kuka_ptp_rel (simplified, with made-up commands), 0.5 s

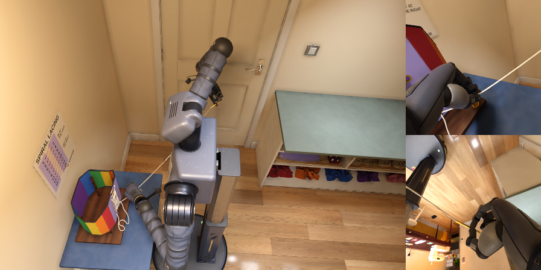R joints 34 136 -105 106 122 -77 19, -86 -496 414, -48 86 -20, -21 -33 -92, 0, tips 18 36 106, 20 50 108, 7 44 68, -10 41 61, -22 40 55. L joints -2 19 -56 100 4 -20 25, 328 -100 123, 10 -49 -86, -73 55 -40, 0, tips 14 -39 125, 21 -49 125, 4 -47 126, -12 -47 122, -27 -49 109. Torso joints 921. Base. Camera 46 649 1600, -4 -61 -79, -100 -3 7

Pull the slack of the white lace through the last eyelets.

R: PTP_REL {A1 8.94, A2 -2.39, A3 -2.48, A4 2.82, A5 3.45, A6 12.59, A7 3.24}
L: PTP_REL {A1 9.68, A2 8.43, A3 -5.19, A4 12.03, A5 17.92, A6 -8.17, A7 4.45}
L: GRIP(0.5)
